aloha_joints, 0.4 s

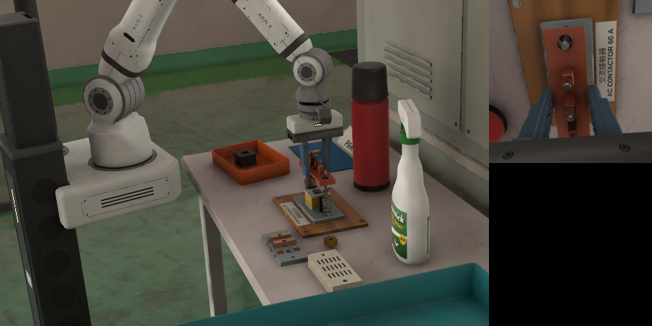R joints 50 28 112 0 41 -128, 372 -375 905, -1 0 -100, -98 21 1, 35. Torso joints 481. Camera -471 -1783 1553, 40 84 -36, 89 -46 -8
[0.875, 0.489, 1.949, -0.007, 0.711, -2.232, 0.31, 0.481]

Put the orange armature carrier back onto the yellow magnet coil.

[0.874, 0.507, 1.959, -0.008, 0.682, -2.231, 0.24, 0.481]
